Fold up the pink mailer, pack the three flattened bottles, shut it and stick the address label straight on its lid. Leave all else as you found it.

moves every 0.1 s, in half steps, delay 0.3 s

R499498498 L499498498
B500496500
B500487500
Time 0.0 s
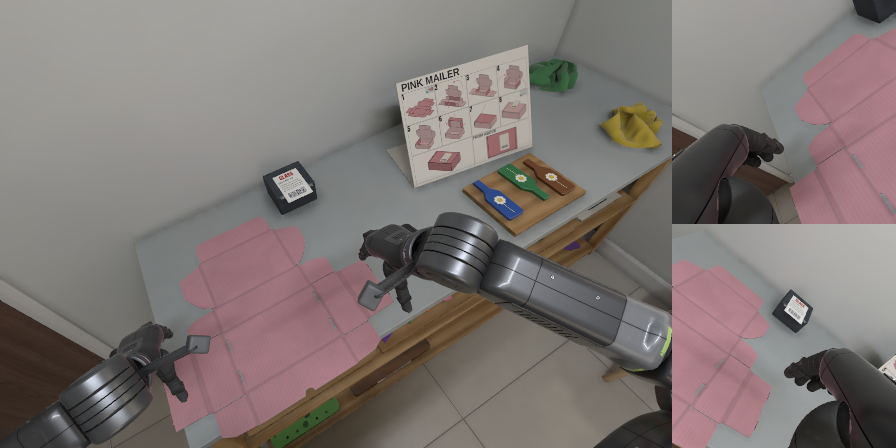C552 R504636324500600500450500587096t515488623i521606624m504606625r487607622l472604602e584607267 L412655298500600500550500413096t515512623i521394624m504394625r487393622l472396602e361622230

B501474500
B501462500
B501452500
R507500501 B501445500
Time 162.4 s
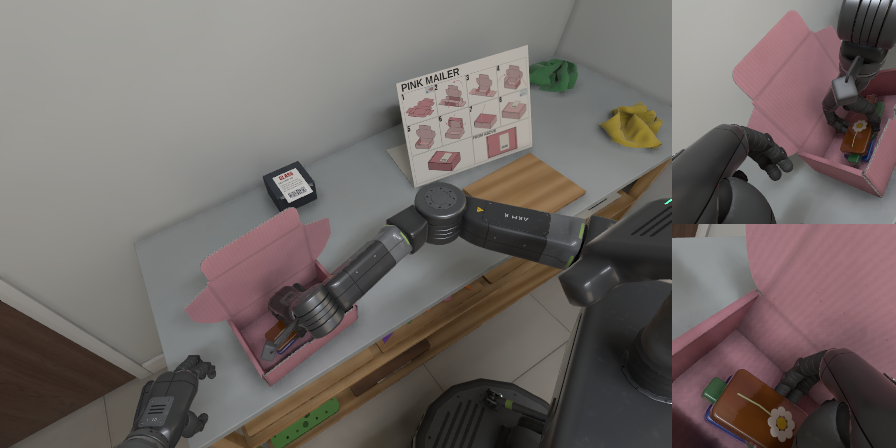C552 R454694331500600500429500571049t515513624i523578625m507578625r490543556l478542551e535643363 L428657285499597526502526403049t515485624i523421625m507421625r490460566l479461559e476633192

Rt500495500i500506500m500506500r500499501l500499501
Rt500494500i500506500m500507500r500499502
Rt500496500i500505500m500505500r500498506l501498505
Rt500499500r500499504l500499503
Rr500497504l501499506
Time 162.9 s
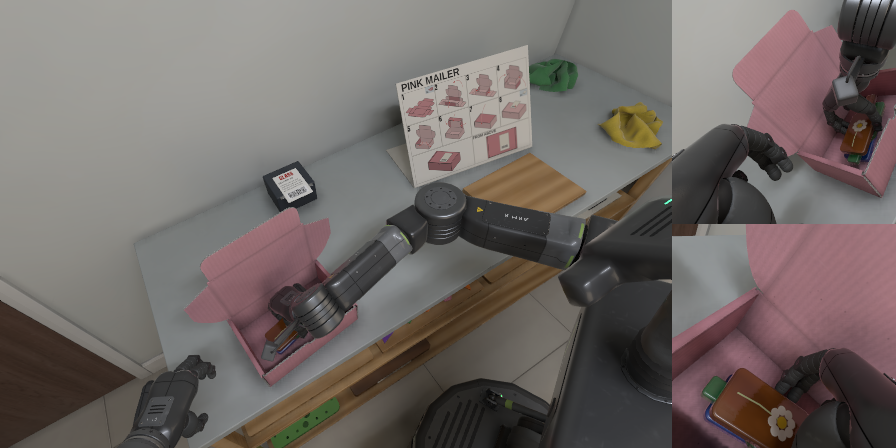C552 R454695331500600500429500571059t515509624i524583625m507583625r490542556l478541551e536643363 L428657285499597526502526403049t515485624i523421625m507421625r490460566l479461559e475633192

Rr500498503
R502498499r500499503l501499504
Rl500500502
Rr500500502l500500501
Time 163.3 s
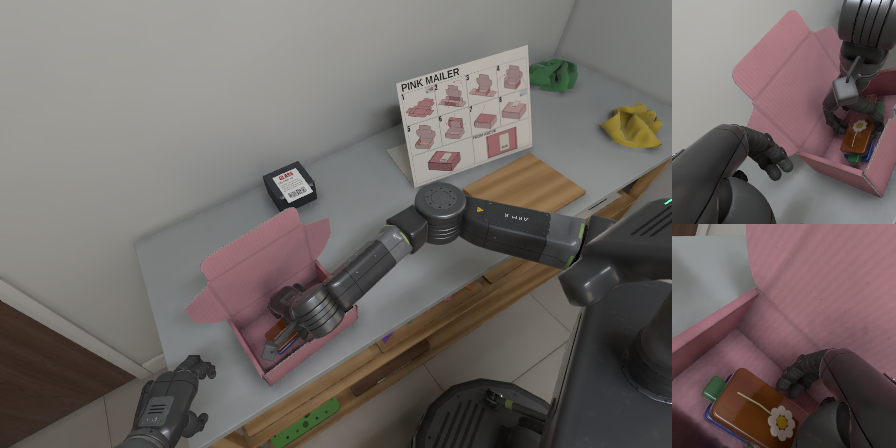C552 R454695331500600500429500571065t515507624i524586625m507586625r490540561l478540555e536643363 L428657285499597526502526403049t515485624i523421625m507421625r490460566l479461559e475633192

R503498501r500500502
R503494501r500501501
R503472501r500501501
R504442500 L503494503500498500500t500497500i500503500m500503500
R505412502 L508480512503492503500i500501500m500501500
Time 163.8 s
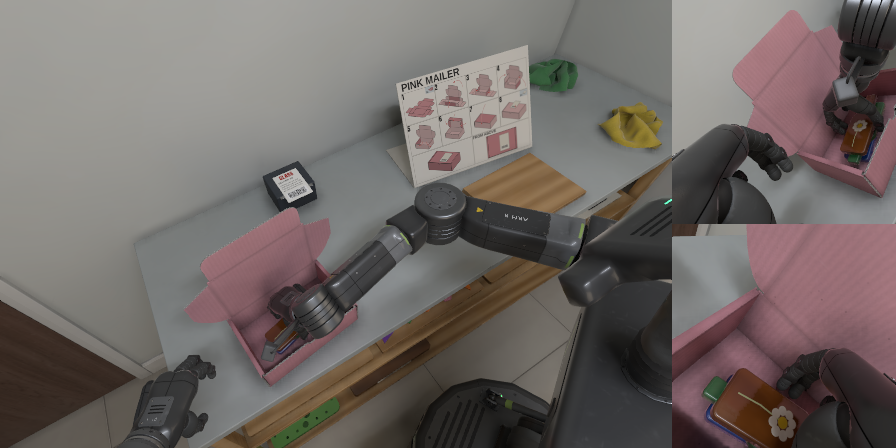C552 R454695331500600500429500571064t515507624i524586625m507586625r490539565l479539559e535643362 L428657285499597526502526403049t515485624i523421625m507421625r490460566l479461559e475633192

R511394506502498504500e504444509 L513462525507484506500t500493499i500503499m500503499r500500499l500500499
R533396520506494508500e521444537 L520442539511476510500t500499500i500501500m499500500r500500501l500500501
R559412535509490516500e539456564 L523430551512470512500t500496500i500503500m500502500r500500499l501500500
R581440549512486521500e564476590 L526426558512468512500t500500501i500501501r500500501l500500501
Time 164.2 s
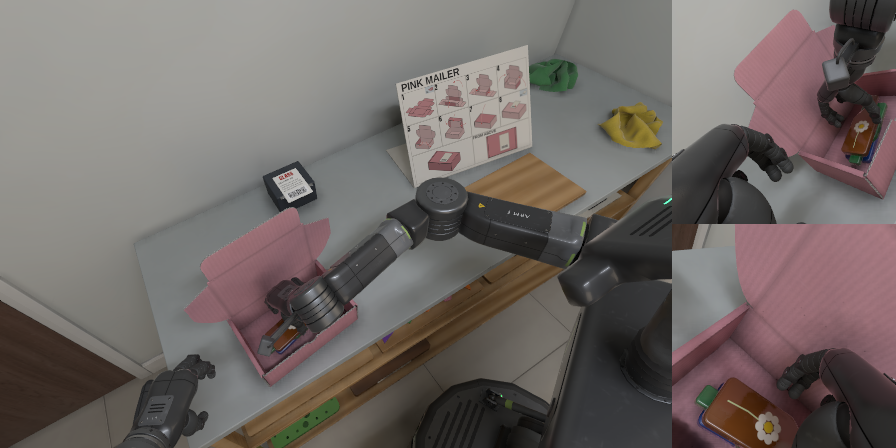C552 R454686331500600500429500571064t515507624i524586625m507586625r491540566l479539559e535639363 L428656286498596527504527404046t515484624i523423625m507423625r490460566l479461559e476633192

R594460559514484527500e582488599 L530430561513468514500t500498500i500501500m500501500r500500499
R602478562514482527500e592500599 L534442561513466514500t500501500i500501500m500501500r500500501
R603484564515482528500e604504596 L538452562515466513500
R602486562517482528500 L545460566514468511500
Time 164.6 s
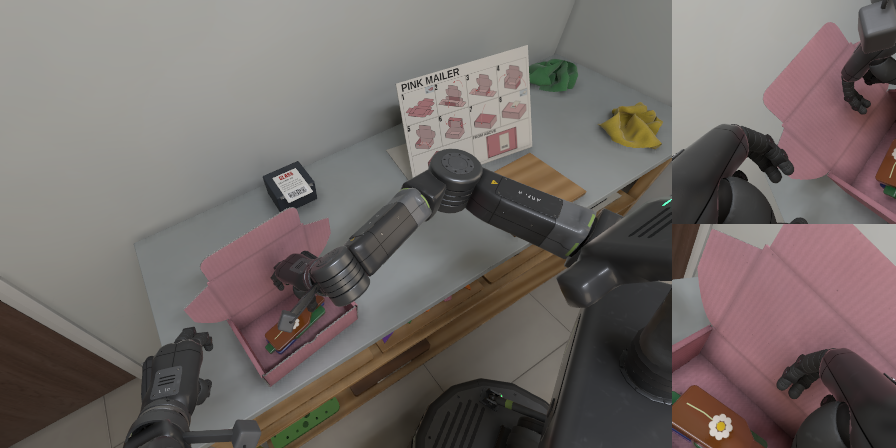C552 R466668339488599506425487565064t515507624i524586625m507586625r491540566l479539559e547630380 L432642297484593533522535409040t515480625i523425626m506425625r490460566l479461560e476627193

R601486564517480528500t500502500i500498500m500498500 L548468568514468511500
R593486570517480528500t500506500i499497500m500497500 L554476572515466513500
R580486581515480528500t500502500i500498500m500498500e656522560 L558484575515466513500
R554484587516480530500t500507500i499496500m500496500r500500499e657522544 L560488576515466513500
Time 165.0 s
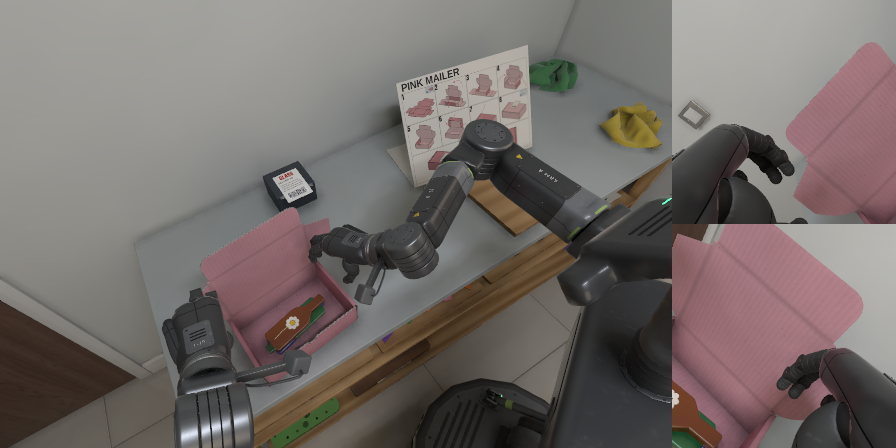C552 R482665350470594514423468555064t515507624i524586625m507586625r491540566l479539559e563630394 L437634307471589535536544418040t515481624i523426625m506425625r490460567l478461560e475624196

R530484596516480530500t500499500i500501500m500501500r499500500e652524526 L560492576515466513500
R505484605517482529500i500501500m500501500e634528515 L563494577515466513500
R488484610517482529500e606526503 L560494576515466513500
R480486603515482528500e575524497 L558496571514468511500
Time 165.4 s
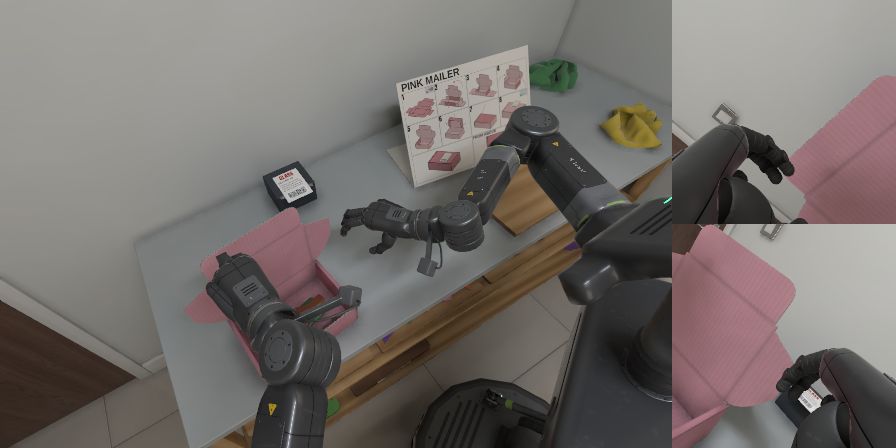C552 R496661365450585518425447540058t515511624i524584625m507583625r491540566l479539559e592634406 L447631322455582535548555432040t515481624i523426625m506425625r490460567l478461560e470619211

R479486595514484527500 L553496564512470512500
R482486578512486521500 L545494552510476509500
R488490556509490516500 L532496538508482508500e520486579
R493492527504494509500 L517498519e515488544
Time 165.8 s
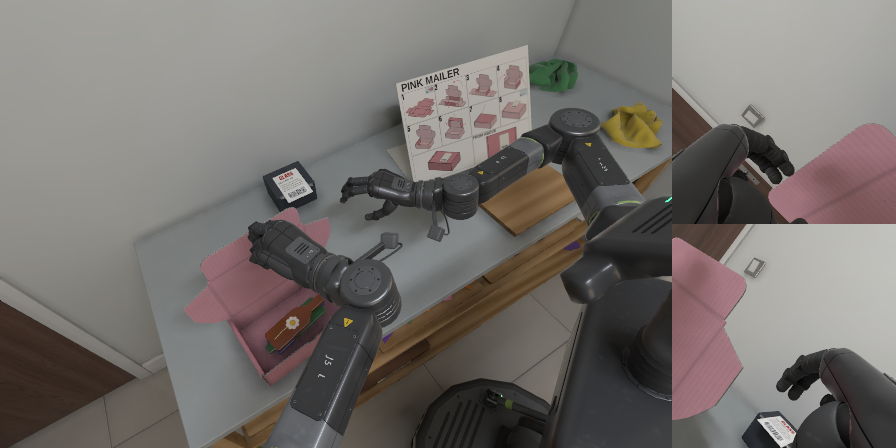C552 R494658388430569519434428522059t515510624i524584625m507584625r490540566l479539559e617640407 L460630338440574530557566452040t515481624i523426625m506425625r490460567l478461560e469614243

R497496508 Le506498519
L500496496
hold
L501496497500500500500
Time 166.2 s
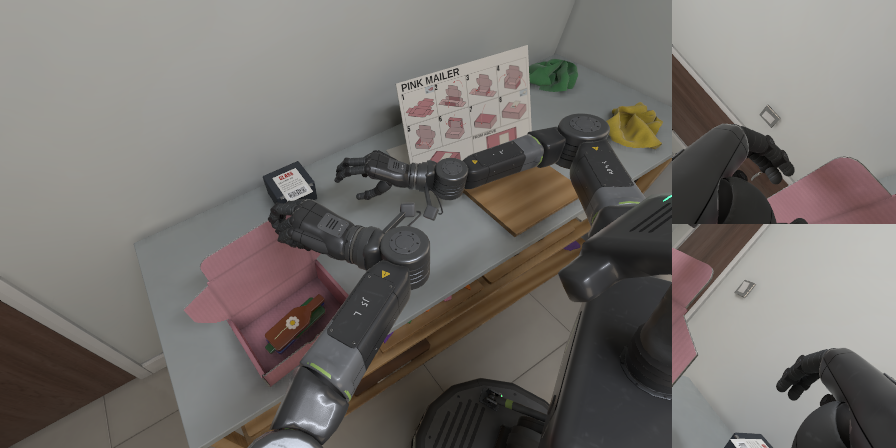C552 R492657398424562518440422514059t515510624i524584625m507584625r490540566l479539559e619642407 L465629346434570527559571461040t515481624i523426625m506425625r490460567l478461560e472612253

hold
hold
hold
hold
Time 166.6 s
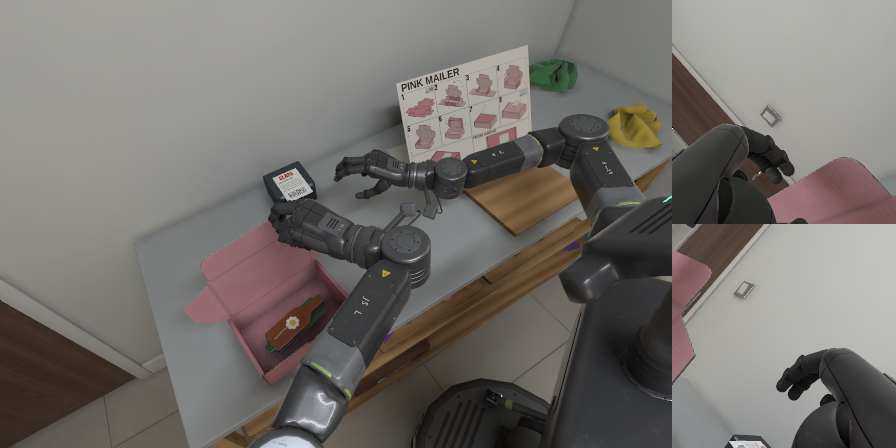C552 R492656398423562518440421514059t515510624i524584625m507584625r490540566l479539559e619642407 L465629345434570527559571461040t515481624i523426625m506425625r490460567l478461560e472612254

R498498495 L498498496
hold
hold
L500498496
hold
